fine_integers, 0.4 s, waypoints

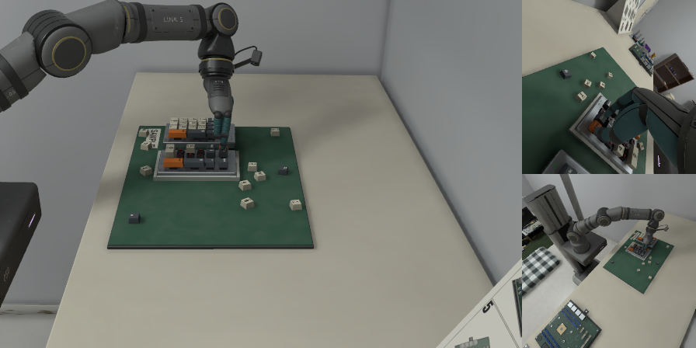R 516 226 55, 0 6 -100, 0 -100 -6, 12, tips 13 22 104, 13 57 106, 6 36 62. Base. Camera 520 -911 607, 5 87 -48, 100 -4 3
51585,22563,5550,-30785,-1,-59,1211,1257,2176,10424,1311,5679,10553,563,3615,6160,0,0,0

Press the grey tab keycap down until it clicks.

51640,22950,4481,-30544,-30,-73,1206,1265,2186,10425,1307,5600,10527,561,3621,6179,0,-18,1
